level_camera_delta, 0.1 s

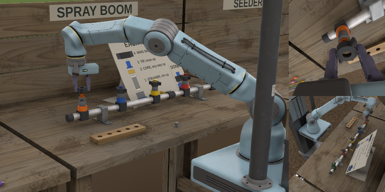R -240 405 1552, 1 100 1, 94 -1 35, 34. Base. Camera 1375, 0 27 96, 100 -1 0

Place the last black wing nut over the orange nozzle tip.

R500513500500500500490 B500500500
